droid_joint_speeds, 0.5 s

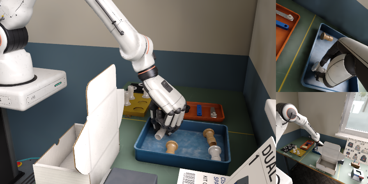R joints 5 33 103 0 19 -6, 688 -24 31, -16 6 -98, 98 -12 -17, 8, tips 22 45 176, 22 86 178, 9 62 101, -14 57 90, -30 55 81. Torso joints 449. Base. Camera 866 -813 478, -30 88 -36, 95 33 0

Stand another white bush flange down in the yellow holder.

[-0.03, 0.25, -0.56, -0.77, 0.81, 1.13, 1.00, -0.001, -0.002, 0.002, 0.000, 0.000, 0.000, 0.000, 0.001, -0.013, 0.001, 0.001, -0.013, -0.001, 0.004, -0.010, 0.000, 0.000, 0.000, 0.000]
